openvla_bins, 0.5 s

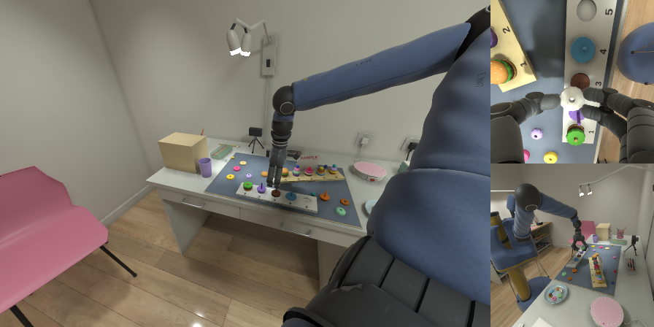R 135 80 742, 0 85 53, -31 50 -81, 32, tips 0 -29 159, 15 25 160, -15 25 160. Base. Head -37 31. Camera 534, 0 -86 -52

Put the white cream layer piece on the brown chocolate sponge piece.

132 139 122 128 128 128 29 128 128 128 128 128 128 128 128 128 128 128 128 128 128
